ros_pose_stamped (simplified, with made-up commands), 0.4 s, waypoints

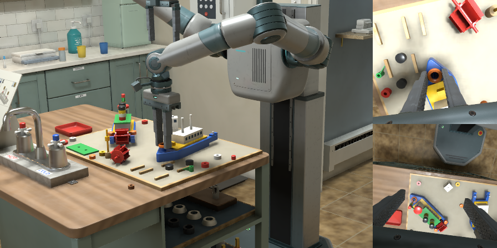R 364 -219 341, 0 0 -100, 0 100 0, 128. L 634 76 67, 0 0 -100, -4 -100 0, 31. Base. Camera 1737 1391 611, -65 -71 -27, -73 68 -3
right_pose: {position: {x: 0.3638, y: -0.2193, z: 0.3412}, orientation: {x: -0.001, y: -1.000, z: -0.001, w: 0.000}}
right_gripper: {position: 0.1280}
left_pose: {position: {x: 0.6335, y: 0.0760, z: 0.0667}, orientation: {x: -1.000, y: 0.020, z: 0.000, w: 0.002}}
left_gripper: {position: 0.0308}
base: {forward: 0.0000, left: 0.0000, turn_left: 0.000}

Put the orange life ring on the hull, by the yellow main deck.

right_pose: {position: {x: 0.3635, y: -0.2193, z: 0.3413}, orientation: {x: 0.000, y: -1.000, z: 0.000, w: 0.000}}
left_pose: {position: {x: 0.6340, y: 0.0756, z: 0.0542}, orientation: {x: -1.000, y: 0.020, z: -0.001, w: -0.002}}
left_gripper: {position: 0.0000}
base: {forward: 0.0002, left: 0.0001, turn_left: 0.000}
